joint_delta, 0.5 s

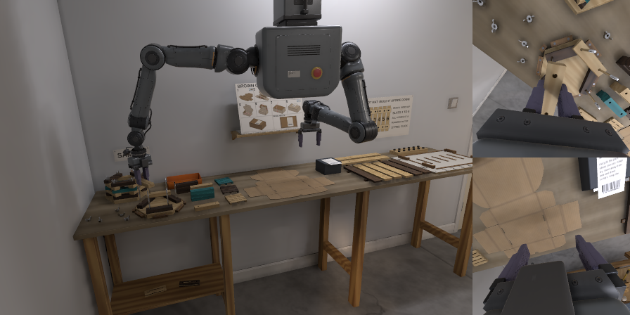R joints -25 8 -15 134 2 -108 15, 263 -184 230, 0 0 -100, 0 -100 0, 94. L joints 0 101 -79 86 -11 15 -52, 95 707 162, 0 0 -100, 63 -78 0, 29. Torso joints 772. Base. Camera -1219 447 620, 95 -14 -28, -15 -99 -5

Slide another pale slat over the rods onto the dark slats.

L496477507463495513473491 B500500500
